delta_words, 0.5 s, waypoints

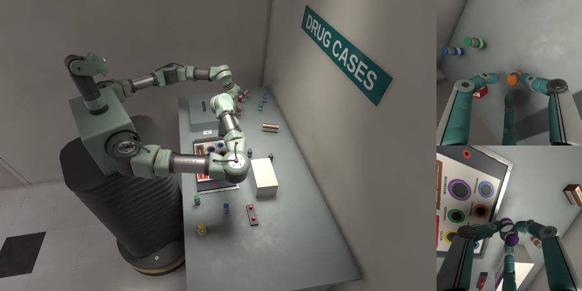R 34 819 787, 19 97 14, 98 -19 -3, 27, tips 0 -22 146, 18 10 145, -19 11 146. L 81 859 1095, 36 92 14, -12 19 -97, 43, tips 0 30 146, 26 -15 147, -25 -15 147. Base. Camera 947, -3 74 67, 100 4 0

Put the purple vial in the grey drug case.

R left 111 down 36 away 16 tipnear 1 ccw 9 tipleft 3 close 14t500508497i494497497m507494496 L right 0 open 1t500500500i500499500m500500500 B500500500
